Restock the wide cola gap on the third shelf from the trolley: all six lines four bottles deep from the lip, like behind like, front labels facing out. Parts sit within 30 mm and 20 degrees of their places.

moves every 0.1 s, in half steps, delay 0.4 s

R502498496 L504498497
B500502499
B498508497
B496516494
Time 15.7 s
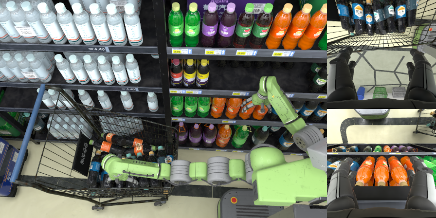C562 R612860435500600500400500505126t518426647i518574647m482574647r482426647e651814370 L428861337500600500600500495126t518574647i518426647m482426647r482574647e504814332

L499500497 B495524490
R495498497 B494531487
B492537485
B491543483
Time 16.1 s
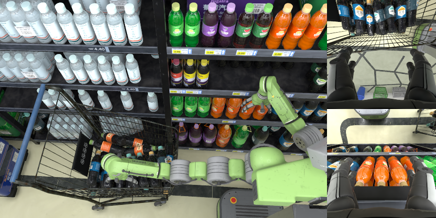C562 R611860435500600500400500506126t518426647i518574647m482574647r482426647e650814370 L427860338500600500600500495126t518574647i518426647m482426647r482574647e503814332

B490548480
B490551479
B489553478
B489554478
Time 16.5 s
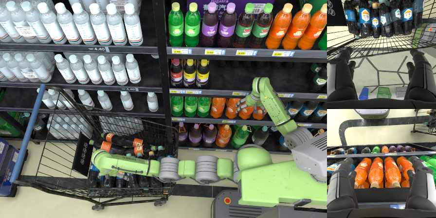C562 R600860433500600500401500510126t518426647i518574647m482574647r482426647e636813367 L412861345500600500599500490126t518574647i518426647m482426647r482574647e487813335

B489554478
B490553478
B490551479
B490546481
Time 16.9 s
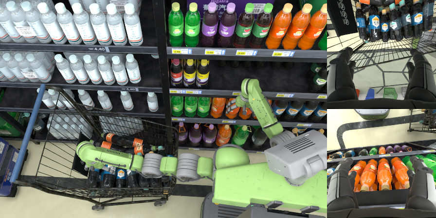C562 R588860432500600500401500516126t518426647i518574647m482574647r482426647e623814364 L395861354500600500599500484126t518574647i518426647m482426647r482574647e472813340

B491541483
B492536485
B494529488
B495522491
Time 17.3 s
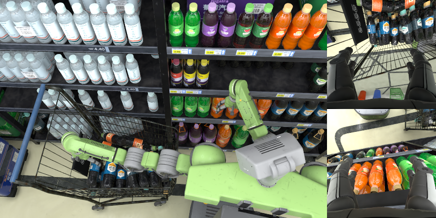C562 R574860431500600500402500522126t518426647i518574647m482574647r482426647e604814361 L376861366500600500598500478126t518574647i518426647m482426647r482574647e452814347

B497514494
hold
hold
hold
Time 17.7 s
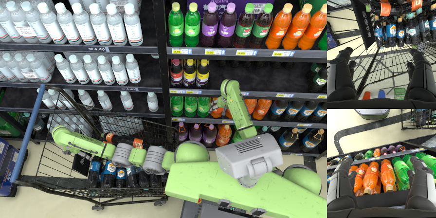C562 R564860431500600500403500526126t518426647i518574647m482574647r482426647e591814360 L364861374500600500597500474126t518574647i518426647m482426647r482574647e439814352

hold
hold
hold
hold
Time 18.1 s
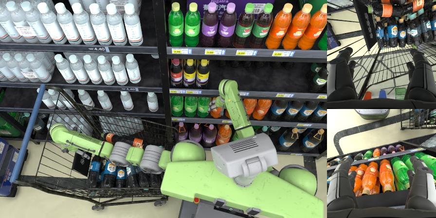C562 R563860431500600500404500526126t518426647i518574647m482574647r482426647e588814359 L363861375500600500596500474126t518574647i518426647m482426647r482574647e436814354

hold
hold
hold
hold
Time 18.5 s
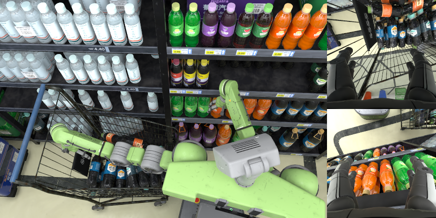C562 R563860431500600500404500526126t518426647i518574647m482574647r482426647e588814360 L363861375500600500596500474126t518574647i518426647m482426647r482574647e436813354

R505500495504492495500t500505500i500495500m500495500r500505500 L501502498495506505500
R510504493506484485500t500510500i500490500m500490500r500510500 L495508503489516511500
R519506491509476475500t500511500i500489500m500489500r500511500 L495516511481526517500
R528508489509470469500t500509500i500489500m500489500r500511500 L496520515475534524500
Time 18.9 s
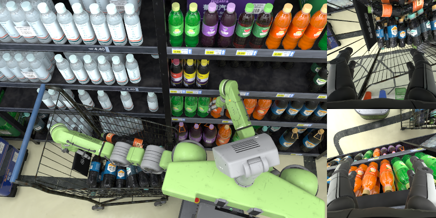C562 R563860431500600500404500526126t518426647i518574647m482574647r482426647e588814360 L363861375500600500596500474126t518574647i518426647m482426647r482574647e436814354

R537504487509462459500t500507500i500489500m500489500r500511500 L497524524467542530500
R544500485508456450500t500505500i500489500m500489500r500511500 L498522529459550534500
R544492483505452445500t500505500i500489500m500489500r500511500 L498518529455554533500
R542486483503452445500t500506500i500489500m500489500r500511500 L501514527455554533500
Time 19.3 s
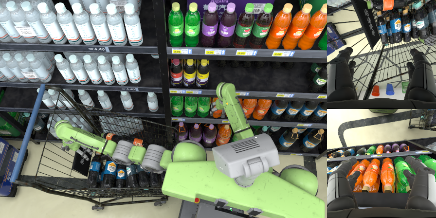C562 R567861430515599506402514511106t518439647i518561647m482561647r482439647e587814355 L361864377488599488590506457126t518574647i518426647m482426647r482574647e440819358

R540480482499454444500t500508500i500489500m500489500r500511500e492514460 L501510525455552533500
R540476482496454441500t500509500i500489500m500489500r500511500 L504508522453552533500
R537472486493456438500t500509500i500496500m500496500r500504500 L507506519453552533500
R535468487489458437500t500509500i500495500m500495500r500505500 L508506517452552532500
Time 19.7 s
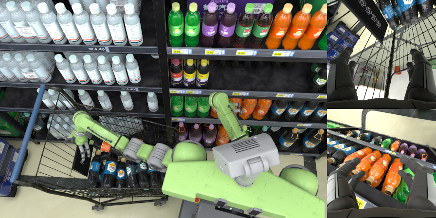C562 R576861428542589519412545484088t518445647i518549647m482549647r482451647e585815349 L360868382461588472570507429126t518574647i518426647m482426647r482574647e449829364

R534468489485460434500t500508500 L511506513450550530500
R532468488483462433500t500502499i500493499m500493499r500507499 L511506511450550530500
R529468492482466431500t500513497i500477494m500477494r500523494e508570471 L514508510451550528500e539534480
R527466493481468428500t500501500i500499500m500499500r500501500e512578470 L516510509451550528500e562542457
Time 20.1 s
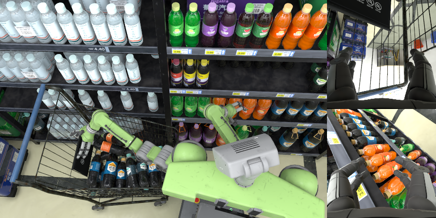C562 R585854426569563536454576455065t518458647i518538647m482538647r482462647e585818338 L359869388428561467533488406126t518574647i518426647m482426647r482574647e466846364

R529468492477472425500t500501501i500507501m500507501r500493501e517554467 L520510510451550528500
R526468495476474423500t500497501e521538469 L524512509449550527500e535532470
R524464496478478423500 L526504511449550527500e555530451
R524470496478482423500 L532506511451550528500
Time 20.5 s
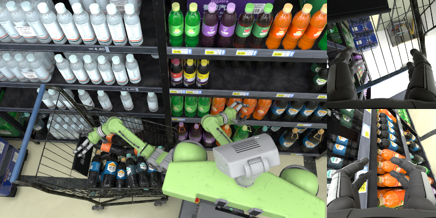C562 R591847425580536548500580440041t518467645i518524644m482524644r482476644e586823333 L361869391411538477508462408126t518574647i518426647m482426647r482574647e476854359

R524472496476486423500 L532502511453548528500
R521470498476490423500e531518469 L529492514454546531500
R522474496476494423500e532518467 L532494513456544531500
R520474495478496423500 L537496510458544530500
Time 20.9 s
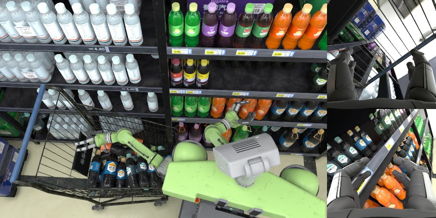C562 R596838425579495561555549432055t518464647i518535646m482535646r482465646e593834324 L366871395401514505487427433126t518574647i518426647m482426647r482574647e491863346

R520474495478500423500 L542496512458544530500
R518476495478502423500e529518462 L548496513460542530500
R514476496478504423500 L557500518461544529500
R509474498478506423500 L566502525461546529500
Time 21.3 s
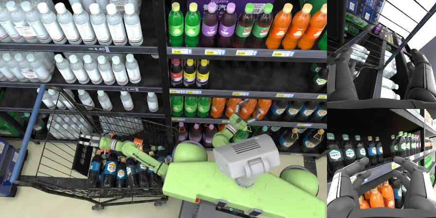C562 R599832425567469568572505431055t518464647i518535646m482535646r482465646e597836319 L372870399405501531487409462126t518574647i518426647m482426647r482574647e497866340

R506474502478506423500e518504464 L571502528460548532500
R501474504479508426500e515504463 L572494531461550535500
R497476510477510427500e511506468 L573484529460552539500
R494474515477510427500e506506471 L572478524459552543500
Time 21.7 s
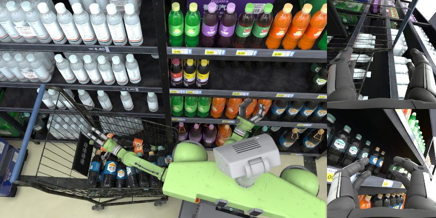C562 R601825425542448575556450434055t518464647i518535646m482535646r482465646e605838309 L385871404422496563502400496126t518574647i518426647m482426647r482574647e504866334

R493476519475512425500e503504474 L568478515458552546500
R494476523473512426500e501504482 L565482506456550546500e487498503
R492474527473512426500e499500487 L559488496454548545500e476490504
R493474531471512425500e497498497 L555496488454546545500e474492503
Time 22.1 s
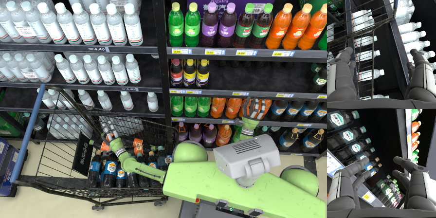C562 R600820427518445582515419443055t518464647i518535646m482535646r482465646e607839303 L401869411450501586532407519126t518574647i518426647m482426647r482574647e506867333

R495474532469514427500e497496503 L549502480455544541500
R500474531468514429500e497488510 L546508477457542536500e481496503
R501470527468512429500e499472512 L542508476457540534500e474496505
R505470520466512428500e499478518 L536508475460538532500
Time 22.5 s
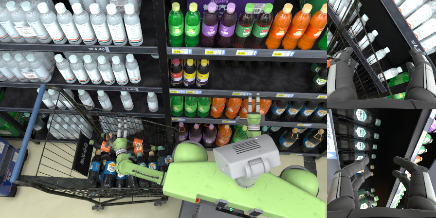C562 R598815434499458591464416461055t518464647i518535646m482535646r482465646e607839300 L415868411478519596568432529126t518574647i518426647m482426647r482574647e503866333

R509466511464514430500e500496523 L529502471460538530500
R515462500465514432500e499506533 L522498465460536530500
R519466491466512436500e498508537 L515492463462534533500
R521468483468510443500e497506541 L507486460462532531500
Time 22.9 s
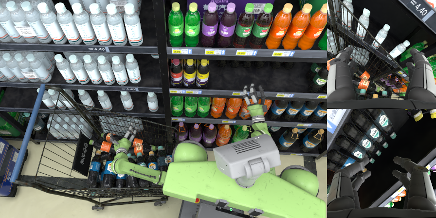C562 R597810440493483598422440484055t518464647i518535646m482535646r482465646e607836303 L424872406496545589589461524126t518574647i518426647m482426647r482574647e499865334

R523474477473508455500e496504536 L498480462465526528500
R521478477479506465500e497498526 L494480463468522524500e479490507
R515488483486504477500e497496518 L495484467475518522500e475494509
R510492488491504487500e498500514 L495486472481514515500
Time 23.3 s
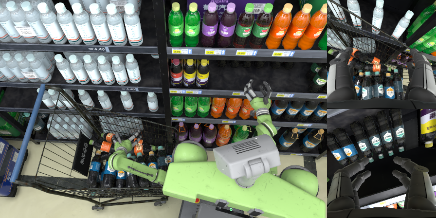C562 R600804439498505600403476500055t518464647i518535646m482535646r482465646e606837308 L428872399503566575598484510126t518574647i518426647m482426647r482574647e495865335

Re498500508 L496490478485508510500e491494504
L497494482490504507500e491496504
L499498489495502503500
L501498496
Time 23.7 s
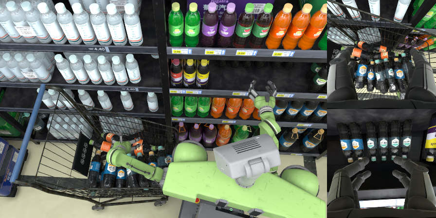C562 R604801436505518598400499505055t518464647i518535646m482535646r482465646e606837314 L427870391500580560600502497126t518574647i518426647m482426647r482574647e489862337

hold
hold
hold
hold
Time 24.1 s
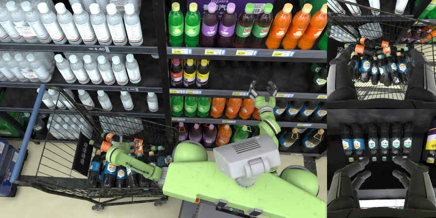C562 R604800435506519598400500506055t518464647i518535646m482535646r482465646e606838315 L426869388498584555600506494126t518574647i518426647m482426647r482574647e487861337

R503498497
L505496497
hold
R503500497
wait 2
R490492514504500499500
R477484531508498500500
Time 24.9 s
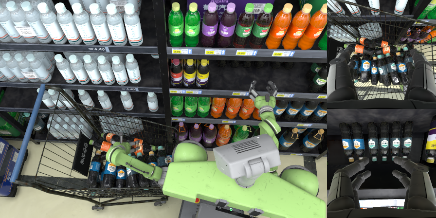C562 R604800435506519598400500506055t518464647i518535646m482535646r482465646e606838315 L426869388498583555600506494126t518574647i518426647m482426647r482574647e488861337

R460476553513498499500
R448470568515498498500
R438462582519498499500
R432460593519496499500
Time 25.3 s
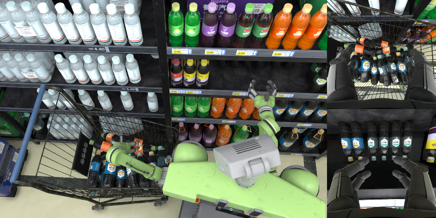C562 R603799437506517598400500506055t518464647i518535646m482535646r482465646e606838316 L426869388498583555600506494126t518574647i518426647m482426647r482574647e488861337

R432468601515496500500
R435480606510498501500
R436488609
R440492610
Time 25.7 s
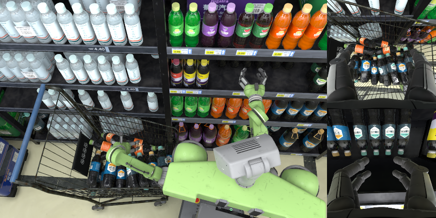C562 R589792456504504600400500504055t518464647i518535646m482535646r482465646e600835333 L426869388498584555600506494126t518574647i518426647m482426647r482574647e488861337

R447494601
R455496587
R466496563 L501498496
R476496541
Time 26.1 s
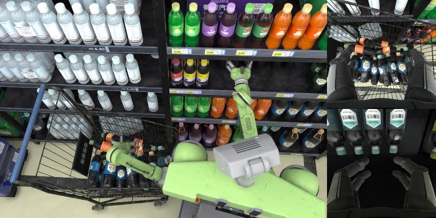C562 R576789479504500600400500504055t518464647i518535646m482535646r482465646e593827352 L426869388498584555600506494126t518574647i518426647m482426647r482574647e488861337

R490498520
R498498506
R502498499
hold
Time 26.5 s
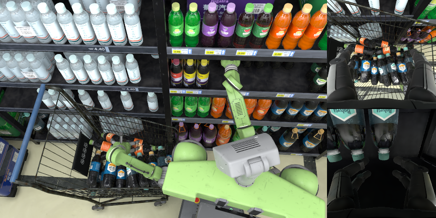C562 R568788493504500600400500504055t518464647i518535646m482535646r482465646e588820362 L426869388498584555600506494126t518574647i518426647m482426647r482574647e488861337

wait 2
R503498513t500506500i500495500m500495500r500505500
R504498530t500511500i500489500m500489500r500511500
R505498533501500498500t500512500i500488500m500488500r500512500
R504498524t500512500i500488500m500488500r500512500
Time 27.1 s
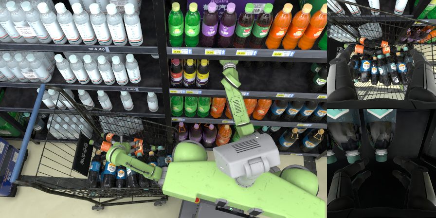C562 R567788496503500600400500503055t518464647i518535646m482535646r482465646e587818365 L426869388498584555600506494126t518574647i518426647m482426647r482574647e488861337

R503496511t500512500i500488500m500488500r500512500
R502498501t500503499i500495499m500495499r500505499
Rt500514493i500477490m500480491r500520491
Rt500527485i500460477m500466479r500534479
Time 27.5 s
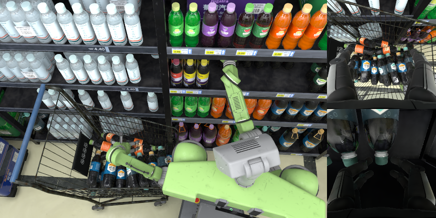C562 R567788501504500600400500504036t518474647i518527647m482527647r482473647e587814369 L426869388498583555600506494126t518574647i518426647m482426647r482574647e488861337

Rt500533481i500455471m500463475r500537475
Rm500473482r500527482
Rt500534481i500454470m500471481r500529481
Rt500533482i500453470
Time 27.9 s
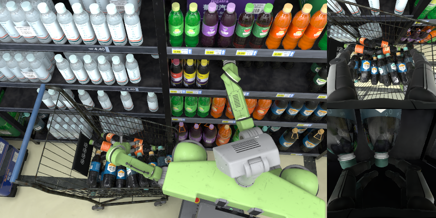C562 R567788503503500600400501503024t518480646i518520646m482508642r482492642e587813370 L426869388498583555600506494126t518574647i518426647m482426647r482574647e488861337

hold
hold
R501492496499500502500
R503488497
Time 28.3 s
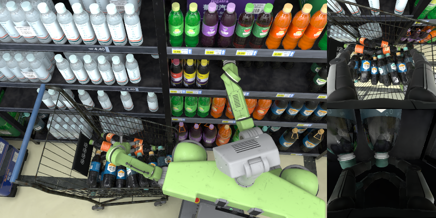C562 R567788503503500600400501503022t518482645i518520646m482505640r482495640e587813370 L426869388498583555600506494126t518574647i518426647m482426647r482574647e488861337

R502488501
R501488502502502501500
R500488506
R500490508502502501500
R500492515502502501500
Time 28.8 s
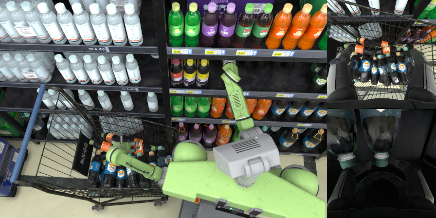C562 R568788503503501600400500503022t519482645i518520646m482505640r482495640e587813370 L426869388498584555600506494126t518574647i518426647m482426647r482574647e488861337

R501492519502504501500
R500492523
R499496527500504500500
R499496525500506500500
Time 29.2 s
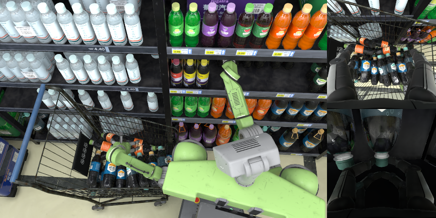C562 R567787505505500600400500505022t519482645i518520646m482505640r482495640e586810373 L426869388498584555600506494126t518574647i518426647m482426647r482574647e488861337

R500494521
R500494515500502500500
R501492511500502500500
R500494506
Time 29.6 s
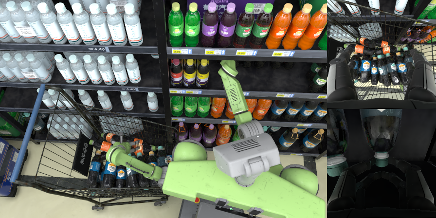C562 R567787512508500600400500508022t519482645i518520646m482505640r482495640e584805378 L426869388498584555600506494126t518574647i518426647m482426647r482574647e488861337

R501496502502502501500
R502504499
R503508497
hold
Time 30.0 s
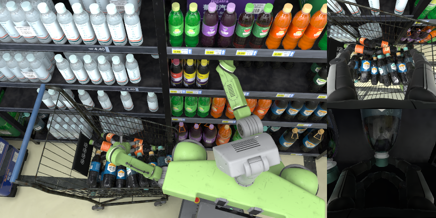C562 R566787516510500599401500510022t519482645i518520646m482505640r482495640e583801381 L426869388498584555600506494126t518574647i518426647m482426647r482574647e488861337

hold
hold
hold
R503496497
